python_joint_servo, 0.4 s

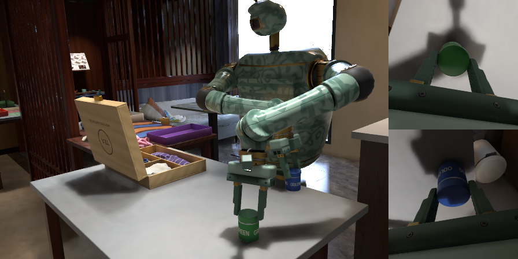R joints 86 -20 -100 88 -130 81 -4, 283 228 57, -1 28 -96, -100 -2 1, 50. L joints 101 43 -111 76 -116 75 -145, 616 333 66, 21 8 -97, 33 -94 -1, 50. Torso joints 285. Base. Camera 1170 835 437, -61 -77 -21, -78 63 -5
right.servo_j([1.505, -0.346, -1.747, 1.533, -2.278, 1.418, -0.070])
right.gripper.move(0.050)
left.servo_j([1.769, 0.756, -1.941, 1.333, -2.027, 1.305, -2.539])
left.gripper.move(0.050)
torso.move(0.285)
base.move(0.000, 0.000, 0.000)

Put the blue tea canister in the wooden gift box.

right.servo_j([1.504, -0.346, -1.746, 1.526, -2.273, 1.417, -0.077])
right.gripper.move(0.040)
left.servo_j([1.745, 0.745, -1.940, 1.310, -2.022, 1.287, -2.542])
left.gripper.move(0.040)
